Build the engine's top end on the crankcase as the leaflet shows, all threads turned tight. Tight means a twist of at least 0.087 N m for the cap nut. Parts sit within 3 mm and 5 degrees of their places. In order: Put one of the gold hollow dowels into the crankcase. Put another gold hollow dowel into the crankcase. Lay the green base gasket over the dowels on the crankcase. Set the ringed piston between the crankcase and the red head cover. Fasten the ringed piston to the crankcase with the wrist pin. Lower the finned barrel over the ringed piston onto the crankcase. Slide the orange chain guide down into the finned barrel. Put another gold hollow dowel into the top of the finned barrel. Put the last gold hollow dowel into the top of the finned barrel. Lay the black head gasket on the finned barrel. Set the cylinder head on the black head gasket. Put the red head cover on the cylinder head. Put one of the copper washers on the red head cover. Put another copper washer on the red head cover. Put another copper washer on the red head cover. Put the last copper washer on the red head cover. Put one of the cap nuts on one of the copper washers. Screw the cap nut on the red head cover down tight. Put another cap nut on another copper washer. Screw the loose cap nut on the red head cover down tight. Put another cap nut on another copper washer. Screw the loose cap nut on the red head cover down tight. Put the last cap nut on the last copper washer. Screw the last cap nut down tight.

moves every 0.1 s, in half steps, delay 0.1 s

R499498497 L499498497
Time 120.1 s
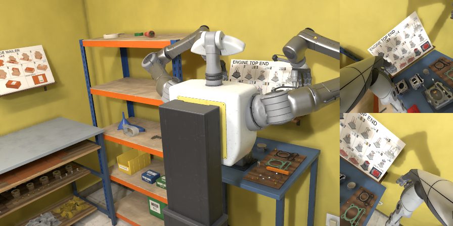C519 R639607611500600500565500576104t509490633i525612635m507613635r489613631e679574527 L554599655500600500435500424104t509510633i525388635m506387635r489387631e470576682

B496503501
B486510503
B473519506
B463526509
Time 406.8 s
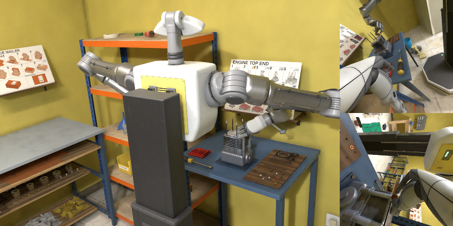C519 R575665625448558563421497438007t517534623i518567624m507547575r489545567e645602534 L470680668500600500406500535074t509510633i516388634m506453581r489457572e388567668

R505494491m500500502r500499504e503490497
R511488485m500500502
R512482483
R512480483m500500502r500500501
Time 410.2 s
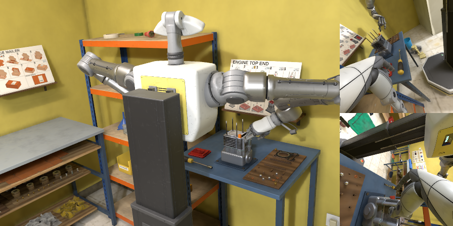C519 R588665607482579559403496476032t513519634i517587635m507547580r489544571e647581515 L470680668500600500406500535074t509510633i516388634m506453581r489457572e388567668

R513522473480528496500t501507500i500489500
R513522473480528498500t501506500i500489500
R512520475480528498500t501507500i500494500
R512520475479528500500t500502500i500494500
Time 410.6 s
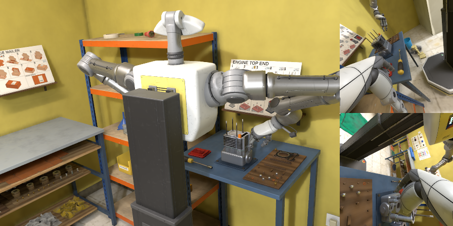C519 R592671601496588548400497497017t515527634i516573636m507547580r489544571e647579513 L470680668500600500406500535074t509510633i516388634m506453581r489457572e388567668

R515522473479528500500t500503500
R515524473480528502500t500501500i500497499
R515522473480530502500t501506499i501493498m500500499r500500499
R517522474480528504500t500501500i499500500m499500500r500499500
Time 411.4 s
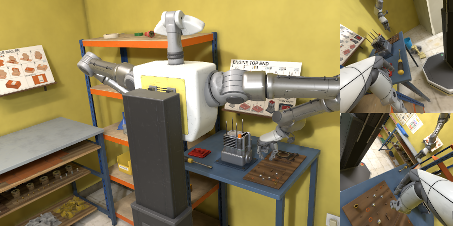C519 R599681591505598519408497538006t516534634i517566635m506547579r489543571e646581507 L470680668500600500406500535074t509510633i516388634m506453581r489457572e388567668

R519524475482530509500e499498496
R517524474484528511500r500500501e499502497
R519522475484528511500i500501500e497506495
R519522475484528511500e499502497
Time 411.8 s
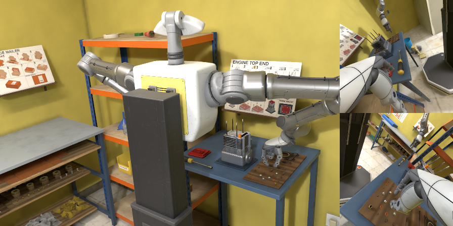C519 R603687584499600503420498560009t516533634i516568636m507547581r489544571e645582505 L470680668500600500406500535074t509510633i516388634m506453581r489457572e388567668

R519524475484528511500e499504497
R517524474485526514500
R516522476486526512500
R514516482489522509500
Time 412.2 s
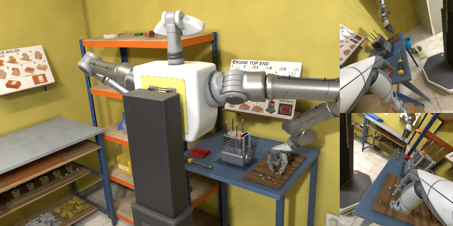C519 R607693578489599492434499575009t516533634i517569636m506547581r489544572e644582504 L470680668500600500406500535074t509510633i516388634m506453581r489457572e388567668

R511512487492514506500
R505506491495508503500
R502502494497504501500
hold
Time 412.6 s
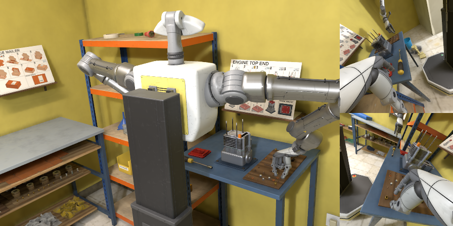C519 R609695576483598488442501582009t516533634i517569636m506547581r489544572e644583503 L471680668500600500406500535074t509510633i516388634m506453581r489457572e388567668

hold
R498500499500500500500
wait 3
R499498497
hold
R498498499
hold
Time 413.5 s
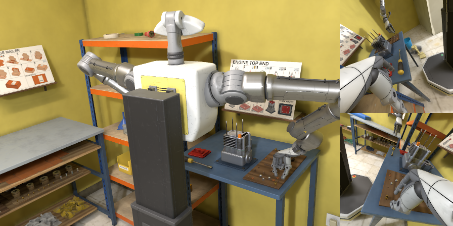C519 R609695576483598487443501582009t516533634i517569636m506547581r489544572e644583503 L470680668500600500406500535074t509510633i516388634m506453581r489457572e388567668

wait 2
R497500497
R493504496
R491506495
R491506495
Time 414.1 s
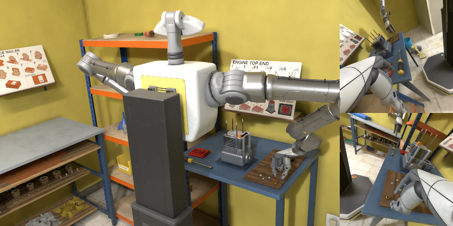C519 R608696575483598487443501582009t516533634i517569636m506547581r489544572e644584504 L470680668500600500406500535074t509510633i516388634m506453581r489457572e388567668

R491504495
R489506494
R489506494
R491506495
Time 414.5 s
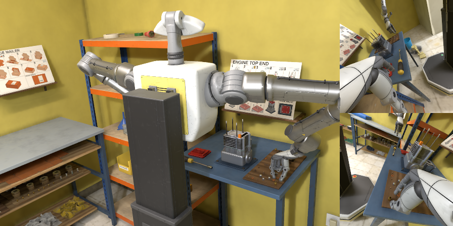C519 R606698575483598487443501582009t516533634i517569636m506547581r489544572e644585504 L470680668500600500406500535074t509510633i516388634m506453581r489457572e388567668

R493508496
R494508494
R494508494
R495508496
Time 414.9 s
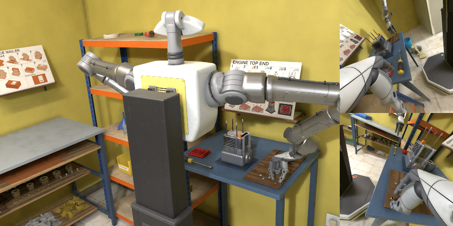C519 R604700574483598487443501582009t516533634i517569636m506547581r489544572e644586503 L470680668500600500406500535074t509510633i516388634m506453581r489457572e388567668

R496510499
R497510497
R497506497
hold
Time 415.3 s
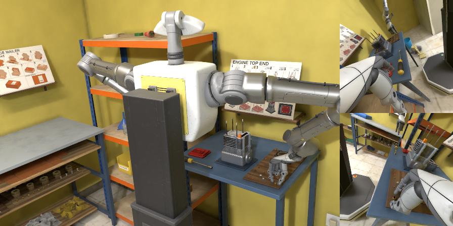C519 R604702573483598487443501582009t516533634i517569636m506547581r489544572e644588504 L470680668500600500406500535074t509510633i516388634m506453581r489457572e388567668

hold
Ri500499500
Rt500503500i500496500
Rt500504500i500495500
Ri500495500
Rt501503500i501494500
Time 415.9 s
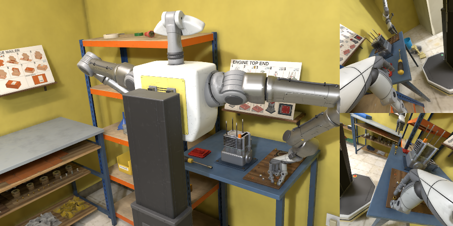C519 R604702573483598487443501582004t516535634i517565636m506547581r489544572e644588504 L470680668500600500406500535074t509510633i516388634m506453581r489457572e388567668

Rt501503500i501495500
Rt501503501i501494500
Rt500499500i500498499
Rt500503499i501494498m500500498r500500499
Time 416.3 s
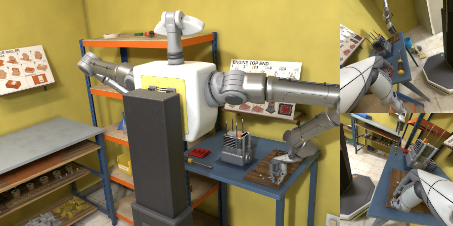C519 R604702573483598487443501582000t516537635i518560636m506547581r489544572e644588504 L470680668500600500406500535074t509510633i516388634m506453581r489457572e388567668

Rt501505498m500500496r500500497
Rt501507498i501494498
Rt501507498m500500497r500500497
Rt501506498m500500497r500500497
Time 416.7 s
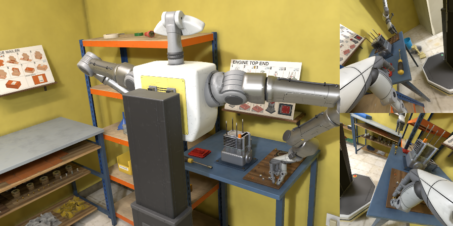C519 R604702573483598487443501582000t516537634i518559636m506547577r489544569e644588504 L470680668500600500406500535074t509510633i516388634m506453581r489457572e388567668

Rm500500497r500500497
Rm500500497r500500497
hold
Rm500501498r500501498
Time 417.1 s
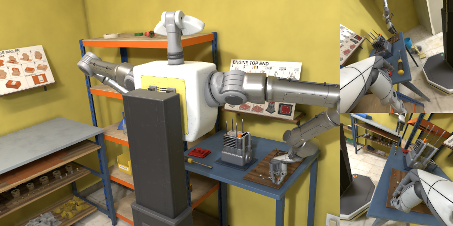C519 R604702573483598487443501582000t516538634i518559635m506547573r489544565e644588504 L470680668500600500406500535074t509510633i516388634m506453581r489457572e388567668

R499498497
R498486499500502500500
R499472504
R492462518500506500500t500503500
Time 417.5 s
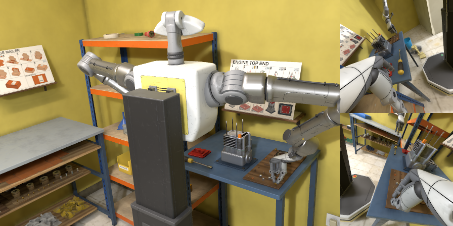C519 R604699574483598487443501582000t517541633i518555634m506548572r489545564e644586503 L471680668500600500406500535074t509510633i516388634m506453581r489457572e388567668

R486456536500512500500t500501500
R484450549500516500500t499497501i499503501m500499508r500499508
R487466534t500500501i500500501
R494488511502504501500t500502501r500499506
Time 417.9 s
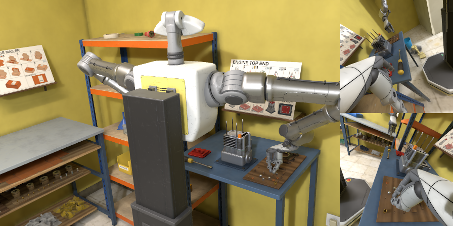C519 R601690582482598488451502587000t517540634i518557635m507547578r489544570e644585502 L470680668500600500406500535074t509510633i516388634m506453581r489457572e388567668

hold
Rt501504500
Rt500501500i499502500
R504504493500504500500t500496500i499507500
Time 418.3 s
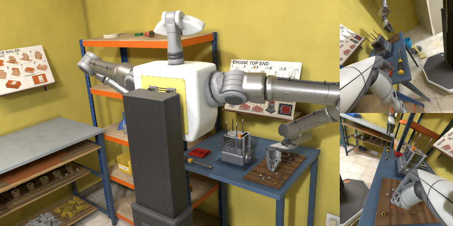C519 R601690582482598489451501587000t517542635i518557636m506547580r489543571e644585502 L471680668500600500406500535074t509510633i516388634m506453581r489457572e388567668

R513510485500510500500t499492500i499510500
R523518476500516500500t499490500i499511500
R529522469503518499500
R526520473503516499500i499504500
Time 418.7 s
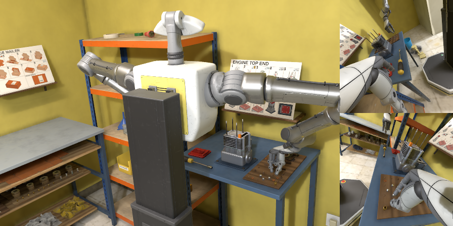C519 R606694578481598491461500592008t516533634i517568635m507547580r489543571e642586497 L470680668500600500406500535074t509510633i516388634m506453581r489457572e388567668

R517514480502512501500
R508508490500506500500
R504504495
R501500498501502498500
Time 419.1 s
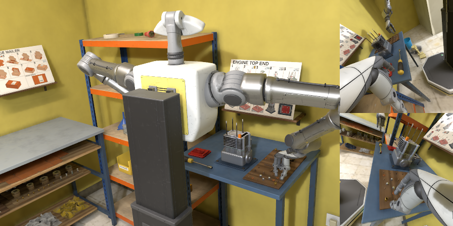C519 R608696576480598493466500594010t515532634i517568635m507547580r489543571e641586494 L470680668500600500406500535074t509510633i516388634m506453581r489457572e388567668

hold
hold
hold
hold
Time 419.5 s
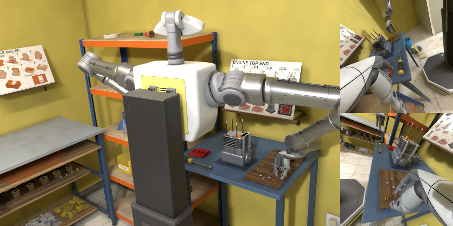C519 R609696576481598493467500594010t515532634i516568635m507547580r489543571e640587493 L470680668500600500406499535074t509510633i516388634m506453581r489457572e388567668

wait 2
R488510492
R477520486
R478522489
R485518493
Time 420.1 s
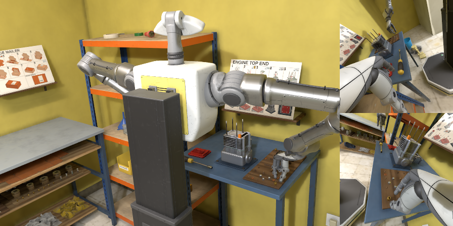C519 R606699574481598493467500594010t515532634i516569635m507547580r489543571e639591491 L470680668500600500406500535074t509510633i516388634m506453581r489457572e388567668

R491516495
R495514496
R497508497
hold
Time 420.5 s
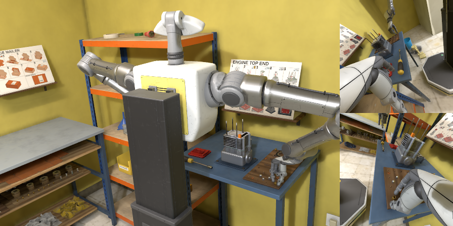C519 R604702574481598493467500594010t515532634i516569635m507547580r489543571e638594491 L470680668500600500406500535074t509510633i516388634m506453581r489457572e388567668

hold
hold
Rt501504500i500497500
Rt501506500i500495500
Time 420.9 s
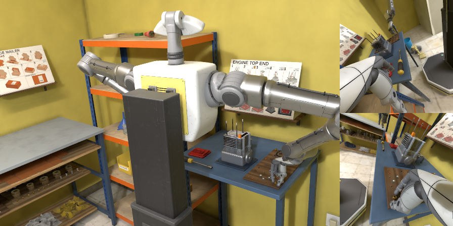C519 R604702573481598493467500594009t516532634i517568635m507547580r489543571e638594491 L470680668500600500406500535074t509510633i516388634m506453581r489457572e388567668

hold
Rt501505500i501495500
Rt501504500i501495500
Rt501504500i501495500
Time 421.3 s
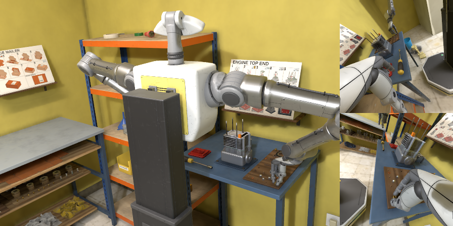C519 R604702573481598493467500594000t517539635i517563636m507547580r489543571e638594491 L470680668500600500406500535074t509510633i516388634m506453581r489457572e388567668

R498500499t500502499i500497499
Rt500505498i500494498m500500497r500500498
Rt501506498r500500497
Rt501508498i501494498m500500496r500500497
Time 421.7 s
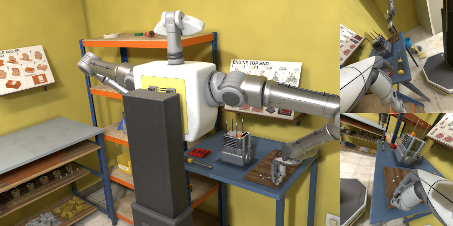C519 R604703574481598493467500594000t517539634i517561636m507547578r489544569e638595491 L470680668500600500406500535074t509510633i516388634m506453581r489457572e388567668

Rt501507498m500500497r500500497
Rt501507498m500500497r500500497
Rt501507498m500500497r500500497
R500490500
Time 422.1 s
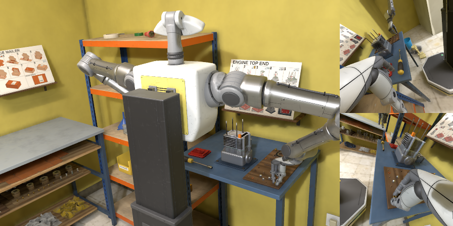C519 R604703573481598493467500594000t517540634i517561636m507548574r489544566e638595491 L470680668500600500406500535074t509510633i516388634m506453581r489457572e388567668

R500478500t501506498m500500497r500501498
R498464508500502500500
R496454524500506500500
R497442541500510500500
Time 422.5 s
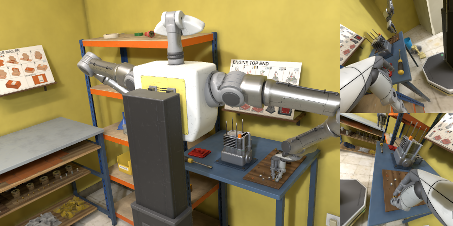C519 R604695576481598494469500595000t517539634i517561636m507548572r489544564e638591490 L471680668500600500406499535074t509510633i516388634m506453581r489457572e388567668

R495430555500512500500r500501500
R495420566500514500500t501505499i501495499m500500501
R494416570500516500500r500500501
R495416568502516501500
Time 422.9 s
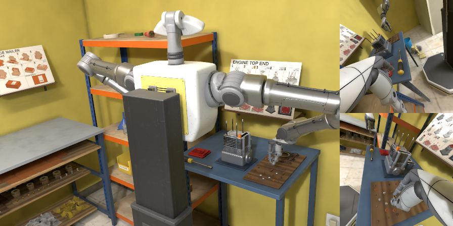C519 R603679590480598495479501598000t517539634i517562636m507548572r489545564e639590492 L470680668500600500406499535074t509510633i516388634m506453581r489457572e388567668

R495416568502516501500m500500501
R495418568500514500500
R495416568500514500500t501506499i501494498
R495418568502516501500i501493497m500500499
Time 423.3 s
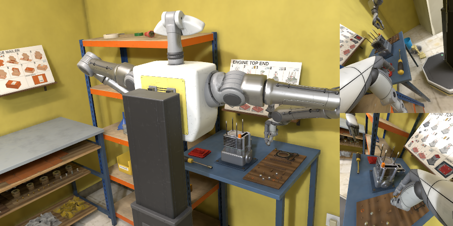C519 R602661606479598497490501600000t517539634i518562636m507548573r489545565e643589500 L470680668500600500406499535074t509510633i516388634m506453581r489457572e388567668

R490422568503516499500i501494498
R481432570501514498500e519504571
R471446570500514500500t501506498
R459462573502516501500t501507498i501493498r500500499
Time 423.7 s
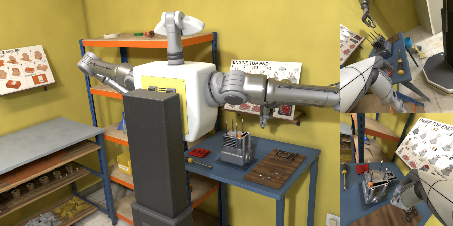C519 R599646622479598500502500600000t517540635i518562636m507548572r489545565e646591515 L470680668500600500406499535074t509510633i516388634m506453581r489457572e388567668

R446476575502516501500
R438486574501514498500t501506498
R434494573501514498500m500500499
R443498559503512499500
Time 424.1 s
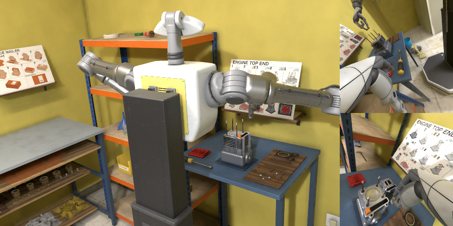C519 R588642637479598502512500599000t517540635i518561636m507548572r489545564e646599533 L470680668500600500406499535074t509510633i516388634m506453581r489457572e388567668

R460500538503508499500
R477498518
R490500505500502500500t501505499i500495499
R498500499m500500501r500500501
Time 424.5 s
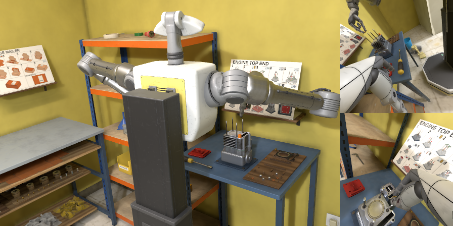C519 R580643645480598504518500598000t517539634i518561636m507548572r489545564e643606549 L470680668500600500406500535074t509510633i516388634m506453581r489457572e388566668

R498498499i500495498
Rm500500502
hold
hold
